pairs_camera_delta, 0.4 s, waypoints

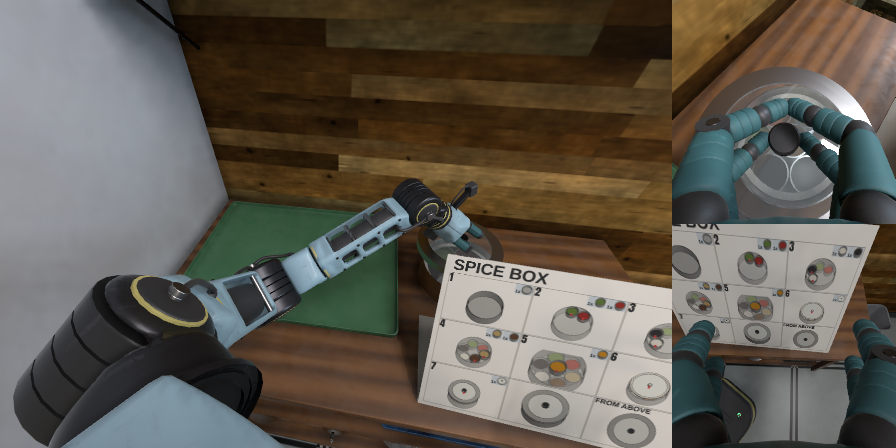R 416 218 265, 13 1 99, 99 6 -13, 112, tips 19 -66 131, 19 66 131, -19 66 131, -19 -66 131. L 298 20 675, 70 27 67, 41 61 -68, 0, tips 19 8 127, 19 -3 125, -19 -19 131, -19 20 131. Base. Head 45 42. Camera 636, 0 -74 -67

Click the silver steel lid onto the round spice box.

R: position x=+0 y=+0 z=+0 rotation rx=+0.1 ry=+0.0 rz=-0.1 ring ring_x=+0 ring_y=+0 ring_z=+0 | L: position x=+22 y=+7 z=+1 rotation rx=+0.2 ry=+3.5 rz=+2.5 thumb thumb_x=+0 thumb_y=-4 thumb_z=-2 index index_x=+0 index_y=+7 index_z=-4 middle middle_x=+0 middle_y=+25 middle_z=-11 ring ring_x=+0 ring_y=-26 ring_z=-11 | base forward=+0 left=+0 turn_left=+0.1
